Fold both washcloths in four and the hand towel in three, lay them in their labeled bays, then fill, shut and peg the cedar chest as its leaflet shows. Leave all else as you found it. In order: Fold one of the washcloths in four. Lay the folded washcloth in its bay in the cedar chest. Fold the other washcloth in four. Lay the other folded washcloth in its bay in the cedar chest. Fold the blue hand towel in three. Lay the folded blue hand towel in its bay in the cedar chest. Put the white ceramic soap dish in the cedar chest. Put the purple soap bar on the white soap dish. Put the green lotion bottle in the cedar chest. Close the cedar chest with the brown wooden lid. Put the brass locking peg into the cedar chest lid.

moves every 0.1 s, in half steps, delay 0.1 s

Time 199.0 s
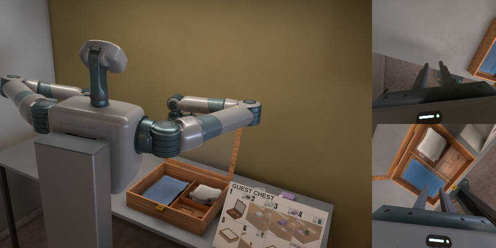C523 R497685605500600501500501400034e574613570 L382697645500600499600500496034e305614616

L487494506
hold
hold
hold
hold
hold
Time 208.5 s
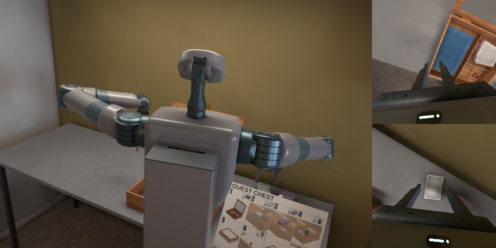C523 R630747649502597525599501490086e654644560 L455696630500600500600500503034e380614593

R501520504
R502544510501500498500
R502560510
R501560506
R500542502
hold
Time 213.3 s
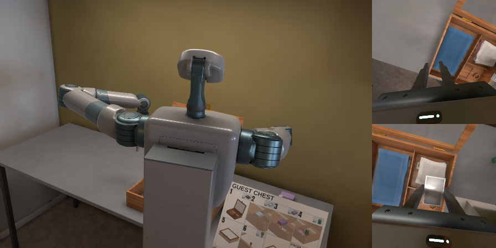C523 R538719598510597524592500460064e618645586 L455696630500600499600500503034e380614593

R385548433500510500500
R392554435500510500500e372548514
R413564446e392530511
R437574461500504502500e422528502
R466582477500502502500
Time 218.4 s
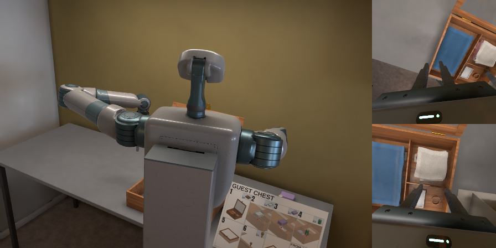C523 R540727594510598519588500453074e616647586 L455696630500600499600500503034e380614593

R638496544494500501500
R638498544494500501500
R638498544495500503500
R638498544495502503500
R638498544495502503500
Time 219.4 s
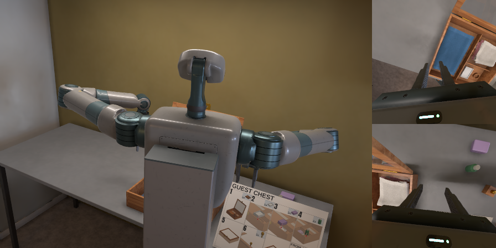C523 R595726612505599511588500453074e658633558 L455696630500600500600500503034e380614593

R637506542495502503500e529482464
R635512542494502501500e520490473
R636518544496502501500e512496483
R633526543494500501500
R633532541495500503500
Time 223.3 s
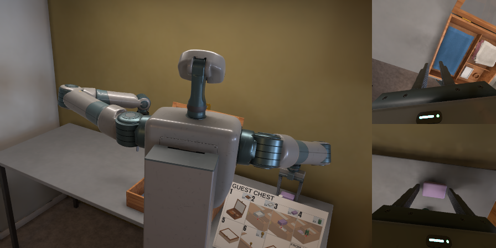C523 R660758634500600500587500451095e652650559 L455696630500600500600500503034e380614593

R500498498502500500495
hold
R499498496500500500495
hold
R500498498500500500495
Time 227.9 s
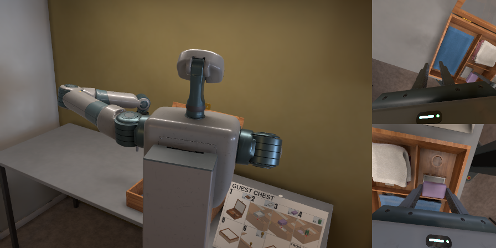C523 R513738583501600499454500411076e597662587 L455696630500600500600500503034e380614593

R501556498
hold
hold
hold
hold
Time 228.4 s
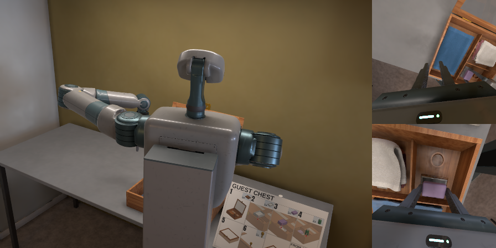C523 R513747583500600500454500411076e596668584 L455696630500600500600500503034e380614593

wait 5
R504504499
R506512501
R506518501
R504522501
R502522500502502500500
R501522498
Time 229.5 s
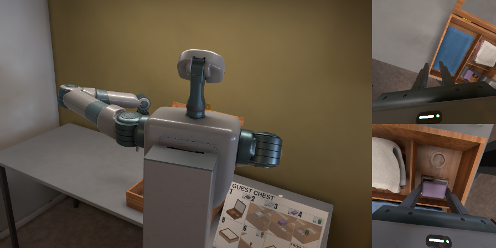C523 R513750584500600500454500411076e597669583 L455696630500600499600500503034e380614593

hold
R501506498500500500500
hold
hold
hold
R501502498500500500513
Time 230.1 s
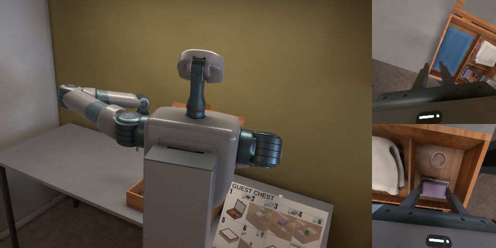C523 R513753584501600500454500411076e596670582 L455696630500600500600500503034e380614593

hold
hold
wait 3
R501484498
R501462498
R502434500
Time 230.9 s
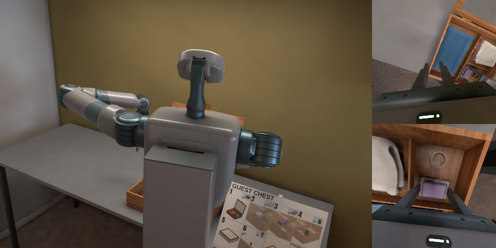C523 R513753584501600500454500411089e596670582 L455696630500600500600500503034e380614593

R501414498
R508396500e509440529
R523382503
R549386509
R584406517
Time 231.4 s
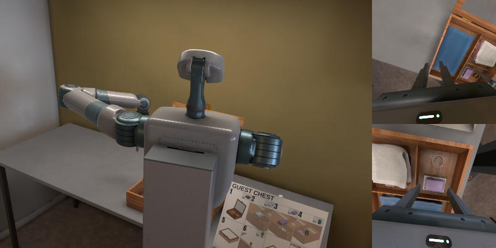C523 R514736584500600500454500411089e598661587 L455696630500600499600500503034e380614593

R612428523
R630446527
R636456527
R638464527
R640472529
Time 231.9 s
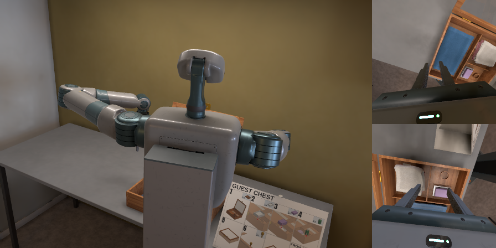C523 R535721589500600500454500411089e620649584 L455696630500600499600500503034e380614593

R642480528
R643486530e614458428
R643492530
R643496530
R643498530
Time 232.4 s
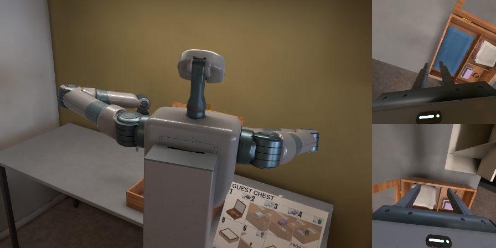C523 R564717596500600500454500411089e644640571 L455696630500600499600500503034e380614593

R643498530
R645498530
R643502530
R643506530e553476430
R643512530
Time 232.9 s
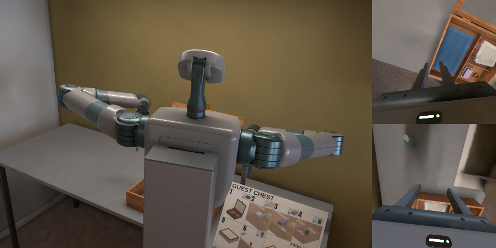C523 R593717602500600500454500411089e661636553 L455696630500600500600500503034e380614593

R641518530
R640526529
R638534529
R636542527
R630550529
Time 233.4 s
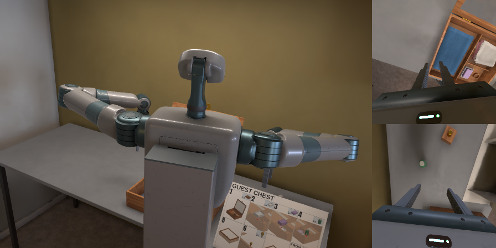C523 R621721609500600499454500411089e669633541 L455696630500600500600500503034e380614593

R612560523
R580572516
R545564508
R519544502
R506518501
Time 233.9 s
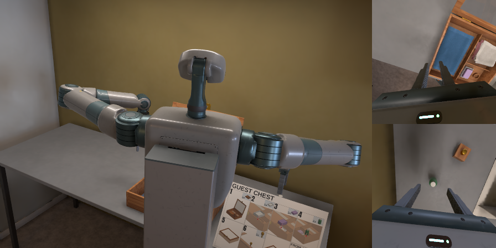C523 R642734613500600499454499411089e670638538 L455696630500600500600500503034e380614593

hold
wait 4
R498498499
hold
R498498499
hold
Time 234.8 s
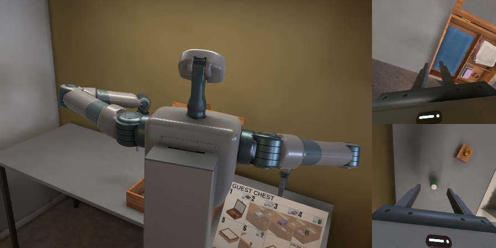C523 R643736614501600500454500411089e669639538 L455696630500600500600500503034e380614593

hold
R500518498500500500495
R498536499e491512512
R497550497500500500495
R500554498
R499554496500500500495
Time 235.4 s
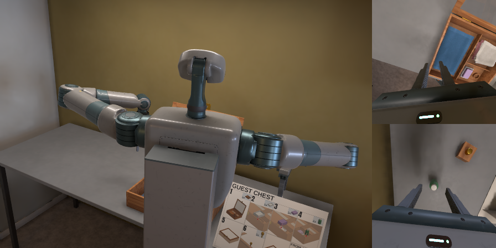C523 R643741614501600500454500411079e668640539 L455696630500600500600500503034e380614593

R499554496
R500554498500500500495
R501550498
R500536498500500500495
hold
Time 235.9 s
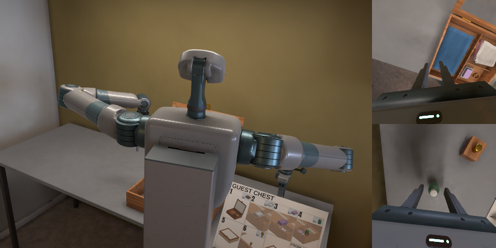C523 R643752613500600499454500411069e666646541 L455696630500600500600500503034e380614593

R500506498502500500497
hold
hold
hold
R500498498500500500496
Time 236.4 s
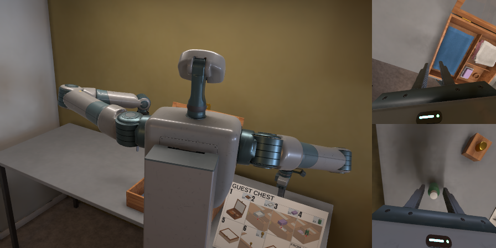C523 R643755613501600500454500411061e665647541 L455696630500600500600500503034e380614593

hold
R500498498500500500496
hold
R500498498500500500496
hold
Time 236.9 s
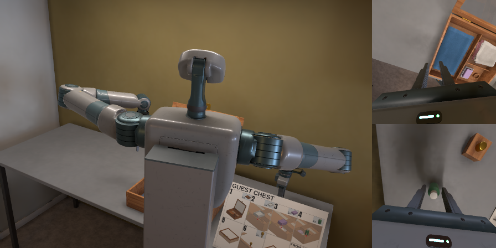C523 R643755613501600500454500411053e665647541 L455696630500600500600500503034e380614593

R500498498500500500496
hold
R500498498500500500496
hold
R500498498500500500496
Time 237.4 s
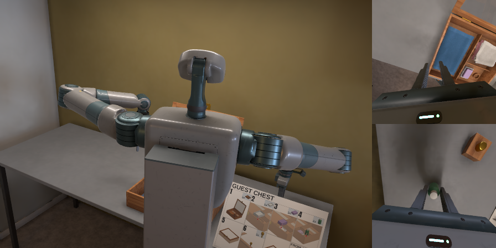C523 R643755613501600500454500411041e665647541 L455696630500600500600500503034e380614593

hold
R500498498500500500496
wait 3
R500498498500500500496
hold
hold
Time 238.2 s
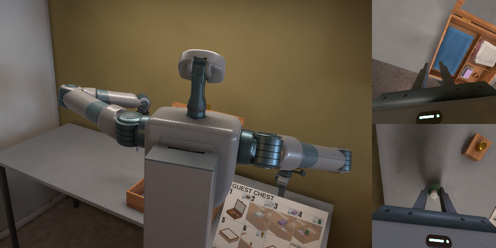C523 R643755613500600500454500411035e665647541 L455696630500600500600500503034e380614593

R498470499 L519484502500504500510
R495442497 L542468504502506500500
R482412492 L570448510502512500500
R466402485 L592434513504514499500
R443398476 L607424516504518499500
R423400469 L613420517504518499500e588456568
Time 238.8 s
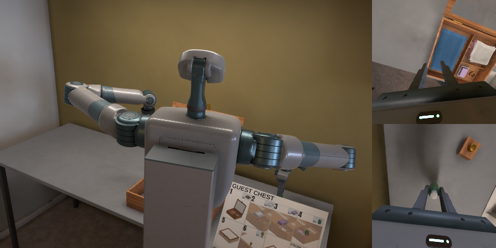C523 R640744613501600500454500411035e668642539 L464689632500600500600500497044e386611599

R407404462 L613418518504520499500e593450564
R398408460 L613418518504520499500
R391418456 L613416518504520499500
R384430453e490476529 L615416516504518499500
R377444451 L615416516504518499500
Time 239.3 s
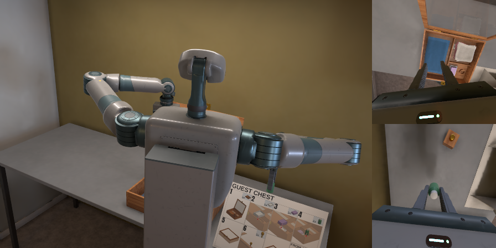C523 R620723605501600500454501411035e669634540 L490671636501600503598500483044e409600614

R373458450 L615418516504518499500
R369474449 L613418517504520499500
R367486449 L613418518503520497500e611454527
R365494450 L613416518503520497500e612452521
R366496447 L613418518503518497500e615454516
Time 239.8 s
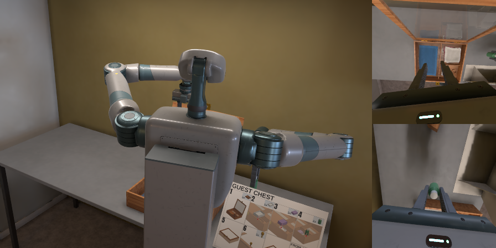C523 R597717596501600500454500411035e665635548 L511656640502600505596500471044e426592619

R364498448 L614420520504518499500e618458511
R366500447 L615426526506520499500e619464507
R366506447 L612438537506520499500e620474504
R366512447 L607456551506516499500e620486503
R367520449 L593476562504512499500e613500502
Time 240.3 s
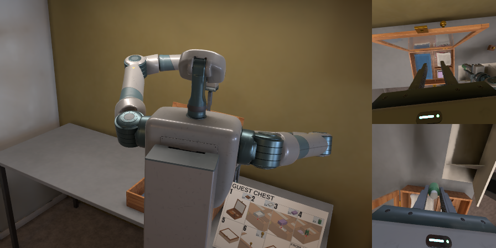C523 R570717586501600500454500411035e650641565 L535641645503600507591500458044e450583621

R369526449 L582494569e605510500
R371534450 L567512577501502498500e597522500
R378542453 L558524579
R398556460 L547530577
R423568471 L539528571
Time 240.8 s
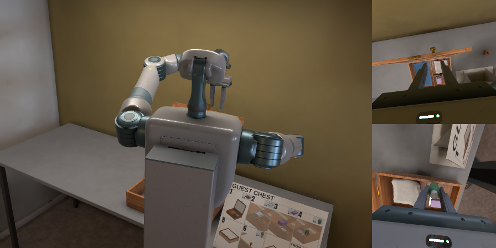C523 R544723577501600499454500411035e627653579 L552640660504600507588500453044e471585621

R454578480502500501500 L526522547
R477586489 L514512525
R492586494
R497580497
R500556498
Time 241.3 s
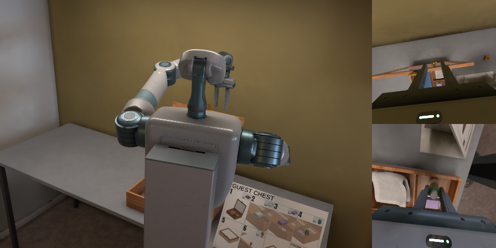C523 R533739573500600500454500411035e617665578 L557644669504600507588500453044e482589621

hold
hold
hold
hold
hold
hold
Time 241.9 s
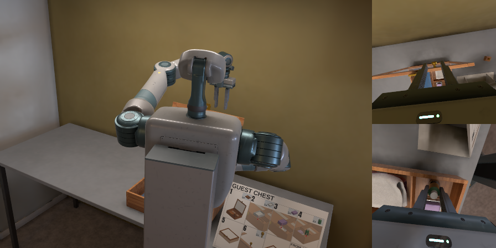C523 R533746573500600500454500411035e617669576 L557644669504600508589500454044e481589621

L497498497
L495498497
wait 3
L499498496
hold
Re499488506
Re496470519
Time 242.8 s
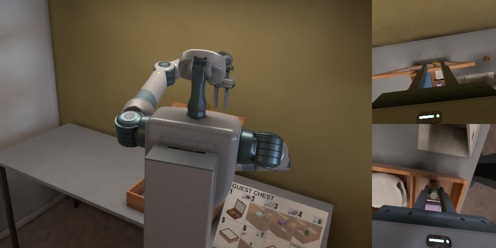C523 R533746573500600500454500411035e617669576 L557644669504600508589500454044e481589621

Re491450533
Re487436542
Re482428545
Re480426544
hold
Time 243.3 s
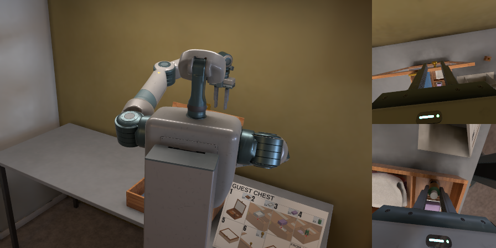C523 R533746573500600501454501411035e615660582 L557644669504600508589500454044e481589621

hold
hold
hold
R500500498 L499500496
R500508498 L499512496
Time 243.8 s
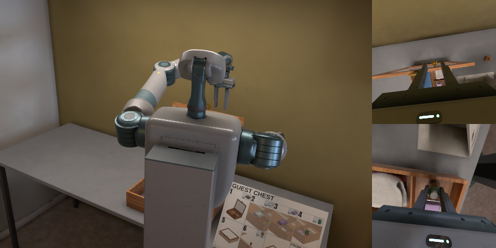C523 R533746573500600500454500411035e613654585 L557644669504600508589500454044e481589621

R501516498e500504498 L499526496
R501524498 L499538496
R500526498 L499544496
R499528496 L499544496
R499526496 L501542496
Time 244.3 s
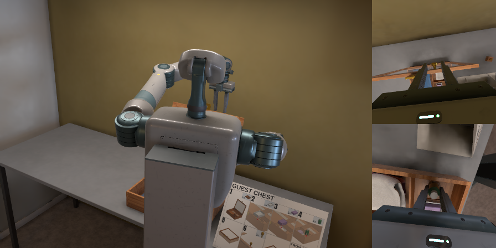C523 R534750573500600500454500411035e612656585 L557650669504600508589500454044e480592622

R500518498 L499528496
L499514496
R500504498
hold
hold
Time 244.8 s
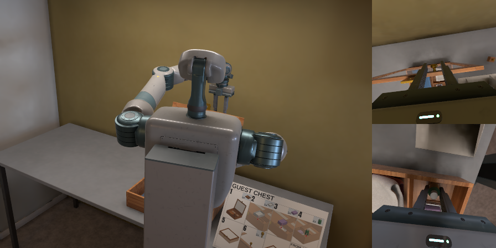C523 R534753573500600500454500411035e612658584 L557655669504600508589500454044e479595623

R500504498500500500514 L500498498500500502495
hold
hold
L499498496500500500495
hold
L497498497500500500495
